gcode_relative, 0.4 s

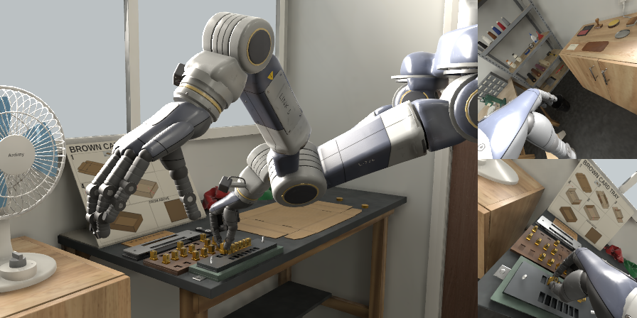R 532 -98 54, 2 -1 -100, 82 -57 2, 0, tips 15 36 124, 16 58 125, 7 45 63, -10 42 56, -22 42 51. L 522 457 263, 0 0 -100, -77 -64 0, 96, tips 15 12 123, 21 -106 124, 4 -106 125, -13 -107 122, -28 -104 102. Base. Camera 337 976 406, 15 -98 -13, -99 -15 1

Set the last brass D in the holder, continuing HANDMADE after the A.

T1 G91 G1 X-0.3 Y-0.1 Z-3.7 A-1.2 B-0.1 C2.1 S0.0
